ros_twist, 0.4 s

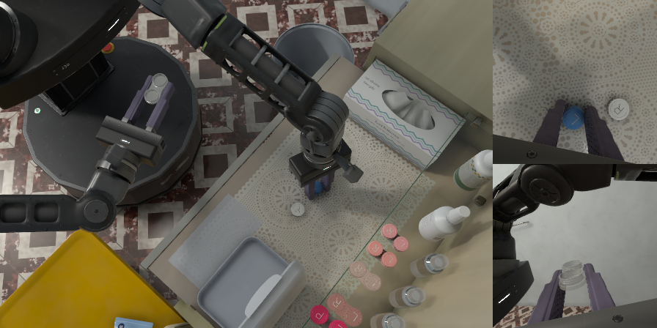R 395 -4 196, -33 95 0, 95 33 0, 28. L 732 88 21, 19 -8 -98, -37 -93 0, 29. Camera 796 -217 961, -22 25 -94, 76 65 0

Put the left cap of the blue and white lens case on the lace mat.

right_twist: {linear: {x: 0.000, y: 0.000, z: 0.000}, angular: {x: 0.00, y: 0.00, z: 0.00}}
right_gripper: {position: 0.000}
left_twist: {linear: {x: 0.001, y: 0.000, z: 0.001}, angular: {x: 0.00, y: 0.00, z: 0.00}}
left_gripper: {position: 0.044}
